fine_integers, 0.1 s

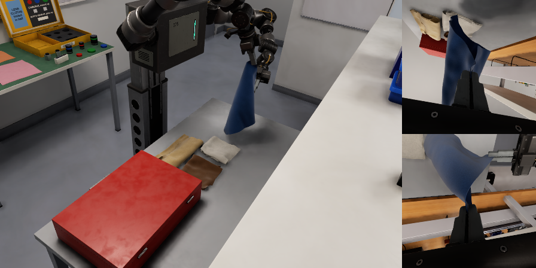R 496 25 414, 24 32 -92, -38 90 21, 2. L 458 158 209, 22 -87 -44, 97 24 0, 2. Base. Camera 1027 -1113 941, -45 66 -60, 80 60 7
49603,2508,41450,-5090,27622,4008,193,45783,15826,20946,13086,16755,-8199,197,0,0,0

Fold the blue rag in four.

49429,2529,41443,-3018,28193,4356,45,45707,16440,21378,13410,16982,-8049,201,6,2,1
